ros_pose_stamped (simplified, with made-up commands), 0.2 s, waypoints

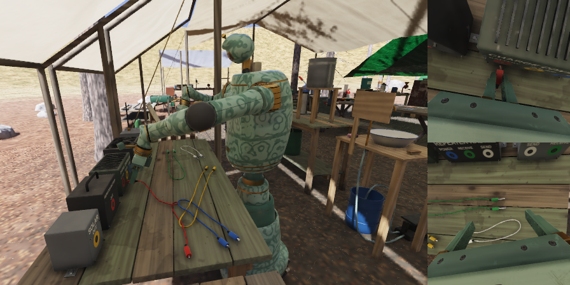R 396 -324 182, 37 11 -92, 24 -97 -2, 110. L 605 175 53, 39 -1 -92, -1 -100 0, 13. Base. Camera 428 1017 447, -19 -94 -29, -98 20 -1
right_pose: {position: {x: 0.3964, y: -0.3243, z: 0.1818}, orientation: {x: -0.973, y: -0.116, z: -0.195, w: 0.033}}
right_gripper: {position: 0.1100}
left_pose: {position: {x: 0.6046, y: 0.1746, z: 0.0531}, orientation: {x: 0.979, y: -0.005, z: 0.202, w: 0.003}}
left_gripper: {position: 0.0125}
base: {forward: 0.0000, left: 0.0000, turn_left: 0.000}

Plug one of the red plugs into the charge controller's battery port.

right_pose: {position: {x: 0.3960, y: -0.3240, z: 0.1819}, orientation: {x: -0.973, y: -0.116, z: -0.195, w: 0.033}}
left_pose: {position: {x: 0.6053, y: 0.1747, z: 0.0537}, orientation: {x: 0.979, y: -0.004, z: 0.202, w: 0.003}}
left_gripper: {position: 0.0000}
